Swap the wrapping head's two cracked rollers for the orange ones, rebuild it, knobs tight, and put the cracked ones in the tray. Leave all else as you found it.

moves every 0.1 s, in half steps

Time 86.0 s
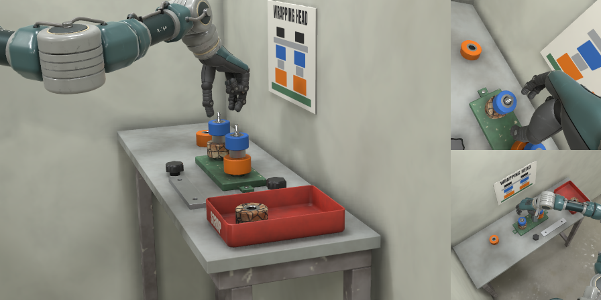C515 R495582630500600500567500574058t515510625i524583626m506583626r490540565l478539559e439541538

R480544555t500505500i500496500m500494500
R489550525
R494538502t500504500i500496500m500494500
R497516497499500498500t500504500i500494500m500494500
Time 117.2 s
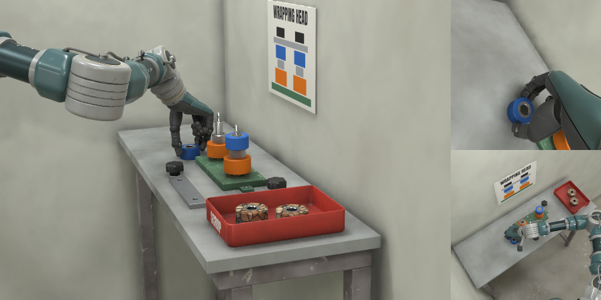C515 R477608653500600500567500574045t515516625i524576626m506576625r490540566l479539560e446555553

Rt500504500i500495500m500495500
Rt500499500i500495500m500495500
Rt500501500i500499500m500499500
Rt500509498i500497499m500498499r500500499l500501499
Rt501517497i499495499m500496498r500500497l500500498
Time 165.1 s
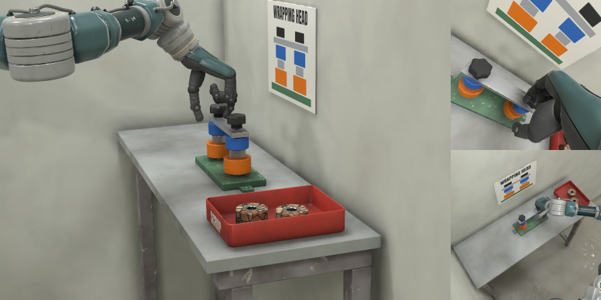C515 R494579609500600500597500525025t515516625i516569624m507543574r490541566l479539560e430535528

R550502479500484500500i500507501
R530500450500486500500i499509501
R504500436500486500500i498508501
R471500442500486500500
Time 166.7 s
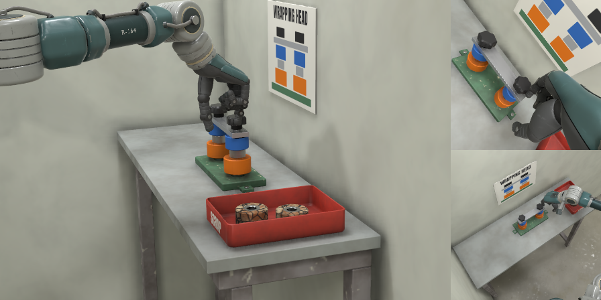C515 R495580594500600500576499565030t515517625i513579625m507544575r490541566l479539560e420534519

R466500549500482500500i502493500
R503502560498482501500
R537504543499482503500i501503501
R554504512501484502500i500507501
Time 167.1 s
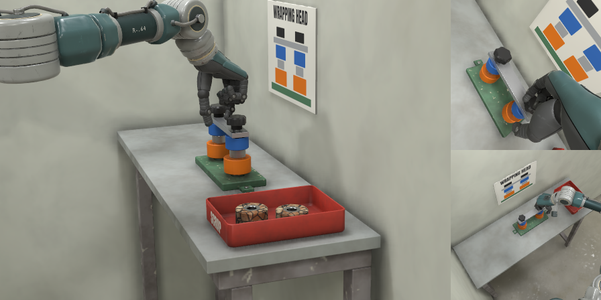C515 R496580605499600500567500575025t515517625i517570625m507544574r490541566l479539560e426534524

R553502476500484500500i499508501
R535502446499486498500i498506501
R503500440499486498500
R465498450500486500500i499496500
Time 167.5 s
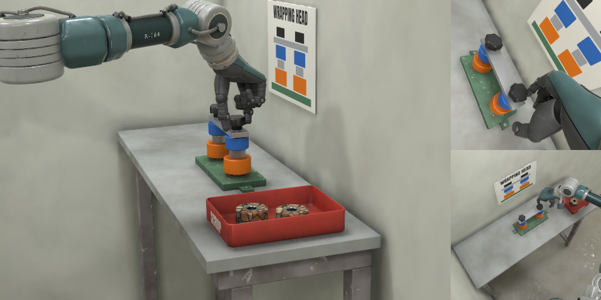C515 R502580595500600500558500581032t515517625i514585626m507544575r490541566l479539560e426534524

R444498478500484500500i500493500
R446498520500482500500i502491500
R467498553500482500500i502496500
R507502559498482501500
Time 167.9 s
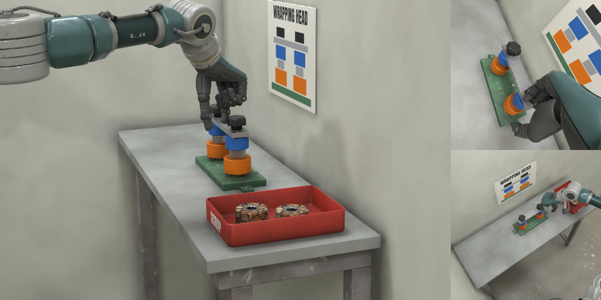C515 R494580599501600500549499587026t515516625i515571625m507544574r490541566l479539560e423534521

R536504547498484501500i501504500
R550506530i499508500
R543506515i498509500
R520502504i498506500
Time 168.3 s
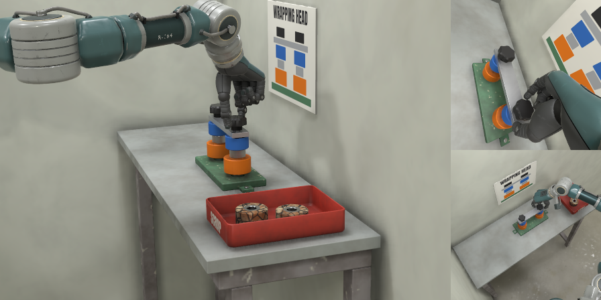C515 R503581605500600500544500590029t515517625i515578625m507544575r490541566l479539560e431535529

Ri499502500e506492504
Ri500499500
hold
R499500503
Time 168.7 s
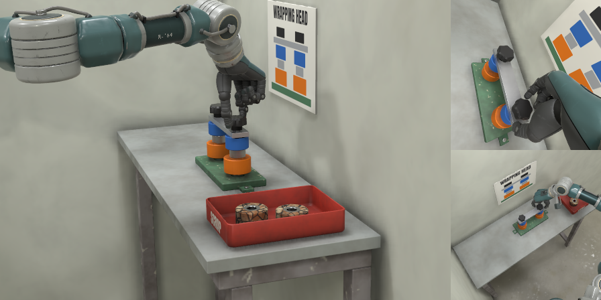C515 R503581605500600500544500590029t515517625i515578625m507544575r490541566l479539560e432535529

R498500501500486500500
R498500501501450502500
R498498501501420502500t500502500i500498500
R500498500500400500500t500505500i500496500
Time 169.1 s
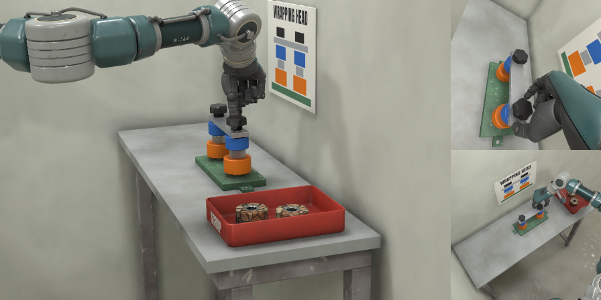C515 R503581605500600500504500600028t515517625i515577625m507544575r490541566l479539560e436536534

R498498501502396499500t500505500i500496500
R496498501502428499500t500505500i500495500
Rt500505500i500496500
Rt500504500i500496500e505478509
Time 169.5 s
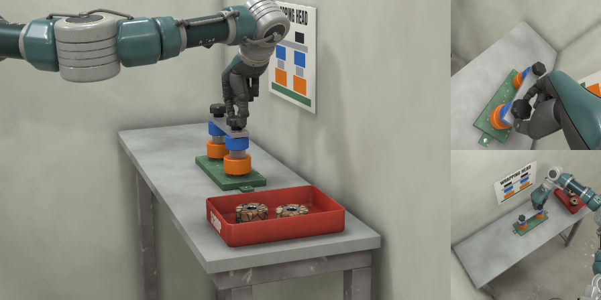C515 R503581605500600501463500593019t515523625i515571625m507544575r490541566l479539560e444538545

R495498497498500501500t500505500i500496500
Rt500505500i500501500
Rt501505499i501495499
R498500501500504500500t502521493i503479494m500500497r500500498l500500498
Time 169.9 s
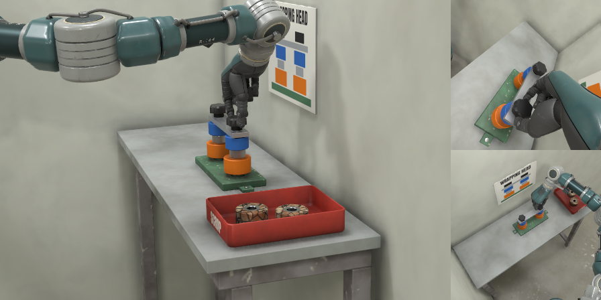C515 R503581605500600500463500593016t515526625i515571625m507544574r490541566l479539560e444538546

R496500501500526500500t504534486i505465487r500500497
R496498501500554500500t505540481i507461482m500500497l501500497
R496498501499568498500m500500497r500500497
R496498501499570498500i505462482m500500497r500500497l501500497
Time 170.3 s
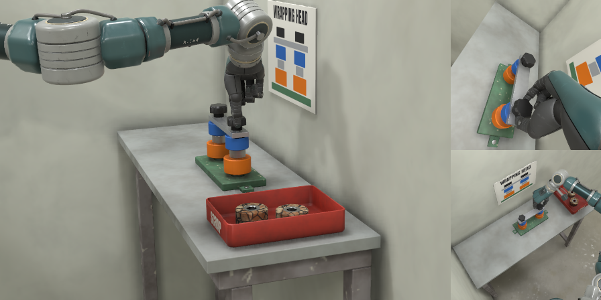C515 R503581605500600500501500600014t515527624i514569625m507544570r490541562l480539556e439537538

R496498501499570498500m500500497
R499498503500572500500m500500497r500500497l500500498
R499498503502572499500m500500497l500500498
R497498503501570497500
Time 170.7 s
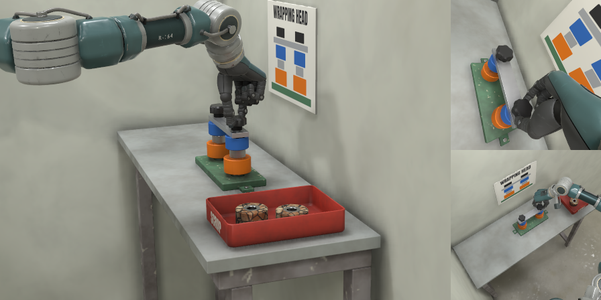C515 R503581605500600500551500586014t515527624i515569625m507544566r491541559l479539553e432536529

R497498503499570498500m500500497r499501498l500501498
R499498503500572500500
R499498503500572500500
R498498501500572500500m500501498r500501498l500501499
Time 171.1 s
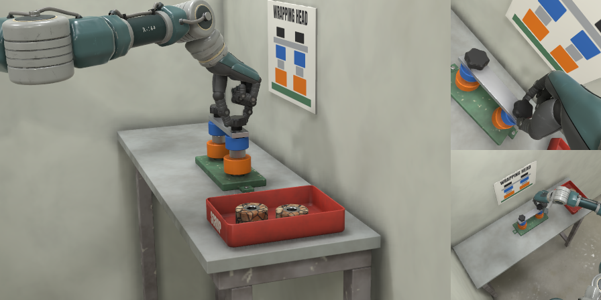C515 R503581605500600500586500551014t510527624i516568625m507544564r490541557l479540552e430535527

R500498500500572500500
R500498500498574501500t513540482r500501499l500501499
R502498499498574501500
R499498498497572499500t517540481i505464483r500501500e533500536
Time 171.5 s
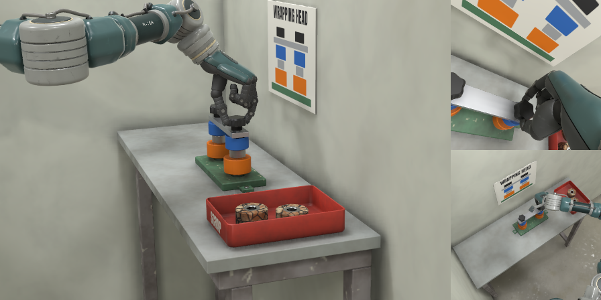C515 R503581606500600501600500501014t504527623i517567625m507545562r490542556l478541551e434537532

R499496496497556499500t519541481
R499496496498538501500
R496498499500484500500t524541481
hold
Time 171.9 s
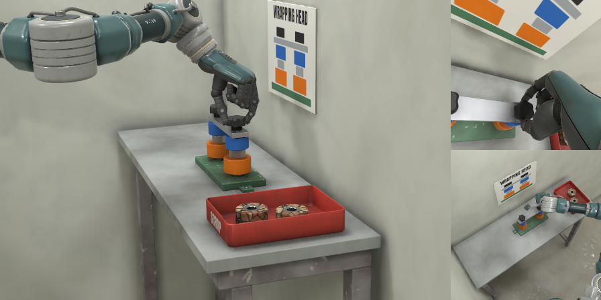C515 R503581606501600500600499493014t506527623i518567625m507545562r490543556l478541551e437536535

Rt525542480i504466484
hold
hold
R497498499501498502500t513523494i501481494
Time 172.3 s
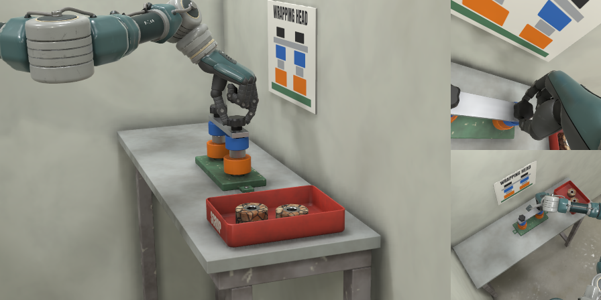C515 R503581606500600500600500495014t506527623i517567625m507545562r490543556l478541551e436536534

R497498497501496502500t501500500i501500500
R497498497498498501500t500499500i501501500
Rt500499500i500501500
Rt500499500i500501500
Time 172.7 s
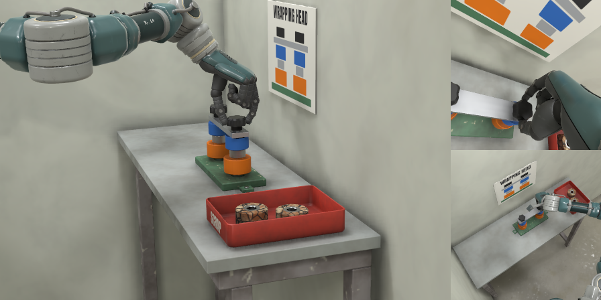C515 R503581605500600500600500497018t506524624i518570625m507545562r490543556l478541551e436536534

Rt500498500i500502500
Rt504489500i499509500m500499504r500499502l500500502
R496490501t506493500i498508500m500499507l500499503
R496466501t506491500i498511500m500499508r500498506l501497504
R494448500t504491500i498512500m499500506r500499504l501498505
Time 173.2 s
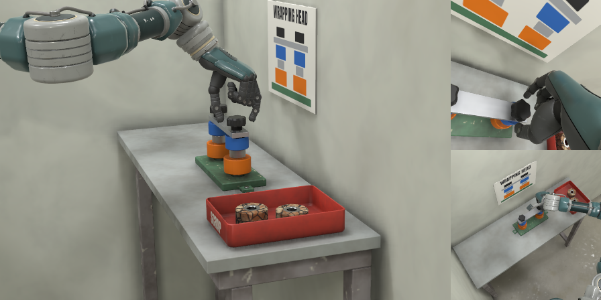C515 R503578605500600500600500497031t511516624i516579625m507543569r490541559l478540554e436536534

R484450497500498500500t503486500i499516500m499500505l500500503
R470458493500496500500t502486500i499514500r500500502l500500503
R446458484500496500500i500507500m500500502r500500502
R430454479500494500500i500501500
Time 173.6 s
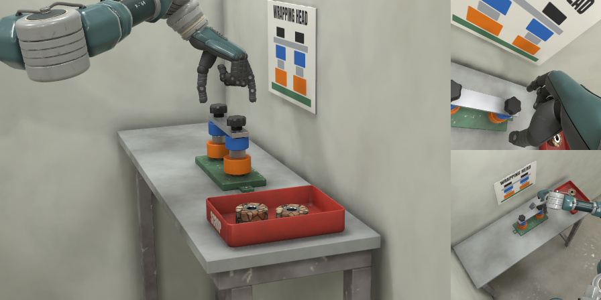C515 R497569603500600500600500499055t514500624i515597625m506543574r490541563l478539558e433534531

R430458479500494500500i500497500r500500502l501500502
R446470484i500498500r500500502
R472484492501498502500
Rr500499501
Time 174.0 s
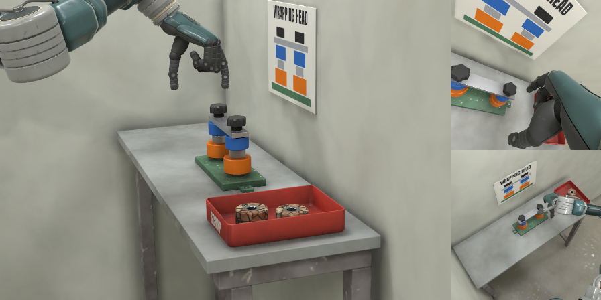C515 R486562600500600500600500502055t515499624i515594626m506543574r490541565l479539560e428533525

hold
hold
hold
hold
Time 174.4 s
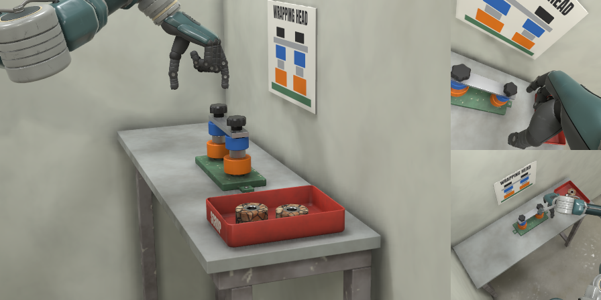C515 R486562600499600500600501502055t515499624i515594626m506543574r490540566l479539560e428533525

R496498501
hold
hold
hold
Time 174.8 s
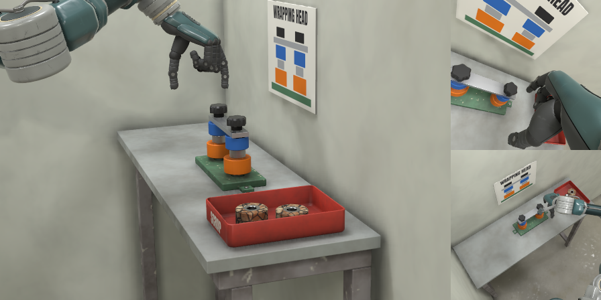C515 R486562600499600500600501502055t515499624i515594626m506543574r490540566l479539560e428533525

hold
hold
hold
hold
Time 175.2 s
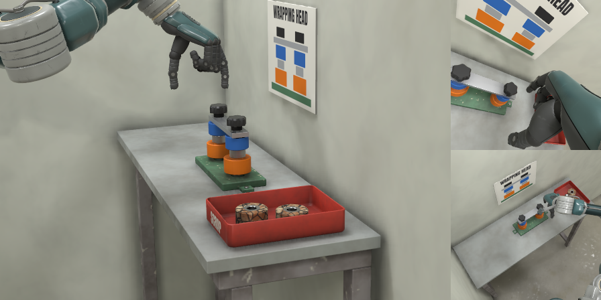C515 R486562600499600500600501502055t515499624i515594626m506543574r490540566l479539560e428533525

done
